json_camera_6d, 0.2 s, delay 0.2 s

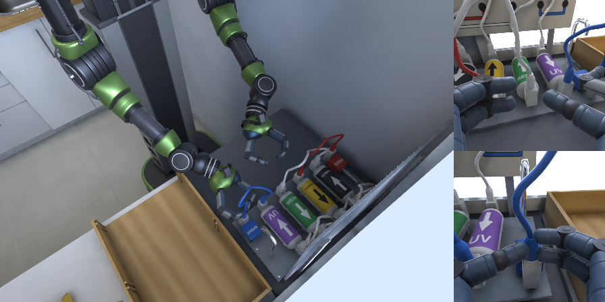R 50 173 753, 50 82 -28, -85 40 -34, 5, tips 0 -9 126, 12 13 131, -12 13 132. L 136 31 799, 40 87 -28, -92 39 -9, 26, tips 0 22 129, 12 -21 131, -12 -21 131. Base. Camera 808, -4 -55 -83
{"right": {"position": [0.050, 0.173, 0.753], "rotation": [0.167, -0.409, -0.897, -0.848, 0.404, -0.342], "gripper": 0.005, "thumb": [0.000, -0.009, 0.126], "index": [0.012, 0.013, 0.131], "middle": [-0.012, 0.013, 0.132]}, "left": {"position": [0.136, 0.031, 0.799], "rotation": [-0.028, -0.298, -0.954, -0.917, 0.388, -0.094], "gripper": 0.026, "thumb": [0.000, 0.022, 0.129], "index": [0.012, -0.021, 0.131], "middle": [-0.012, -0.021, 0.131]}, "base": [0.000, 0.000, 0.000]}

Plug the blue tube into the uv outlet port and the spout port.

{"right": {"position": [0.048, 0.168, 0.756], "rotation": [0.165, -0.410, -0.897, -0.848, 0.405, -0.341], "gripper": 0.029, "thumb": [0.000, -0.025, 0.130], "index": [0.012, 0.023, 0.130], "middle": [-0.012, 0.022, 0.131]}, "left": {"position": [0.139, 0.031, 0.799], "rotation": [-0.030, -0.297, -0.954, -0.920, 0.381, -0.090], "gripper": 0.026, "thumb": [0.000, 0.023, 0.130], "index": [0.012, -0.021, 0.131], "middle": [-0.012, -0.021, 0.131]}, "base": [0.000, 0.000, 0.000]}
